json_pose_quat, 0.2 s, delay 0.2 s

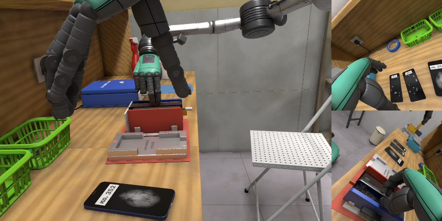R 515 -421 86, 2 9 -100, 21 97 9, 7, tips 15 36 124, 24 58 125, 7 58 126, -10 40 66, -22 39 60. L 598 39 241, 0 0 -100, -100 0 0, 96, tips 15 12 123, 21 -106 124, 4 -106 125, -13 -107 122, -28 -104 102. Base. Camera 600 300 312, -14 -93 -34, -98 18 -7
{"right": {"position": [0.515, -0.421, 0.086], "rotation": [0.007, 0.106, 0.993, 0.046], "gripper": 0.007, "thumb": [0.015, 0.036, 0.124], "index": [0.024, 0.058, 0.125], "middle": [0.007, 0.058, 0.126], "ring": [-0.010, 0.040, 0.066], "little": [-0.022, 0.039, 0.060]}, "left": {"position": [0.598, 0.039, 0.241], "rotation": [0.000, 0.707, -0.707, 0.000], "gripper": 0.096, "thumb": [0.015, 0.012, 0.123], "index": [0.021, -0.106, 0.124], "middle": [0.004, -0.106, 0.125], "ring": [-0.013, -0.107, 0.122], "little": [-0.028, -0.104, 0.102]}, "base": [0.000, 0.000, 0.000]}

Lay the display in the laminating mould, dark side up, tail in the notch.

{"right": {"position": [0.515, -0.421, 0.081], "rotation": [0.008, 0.107, 0.993, 0.045], "middle": [0.007, 0.058, 0.125]}}
